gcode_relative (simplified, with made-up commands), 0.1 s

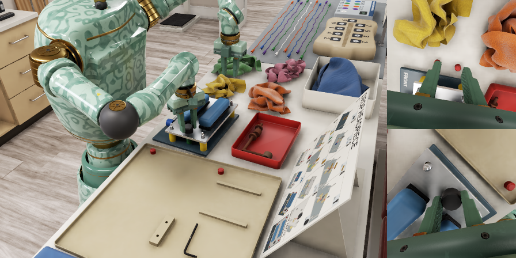R 412 -54 79, 0 0 -100, -56 -83 0, 30. L 434 258 129, -1 1 -100, 100 -6 -1, 34. Base. Camera 881 -894 737, -39 72 -57, 90 44 -6

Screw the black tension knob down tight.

T1 G91 G1 X0.0 Y0.0 Z0.0 A0.2 B-0.1 C-2.9 S0.0
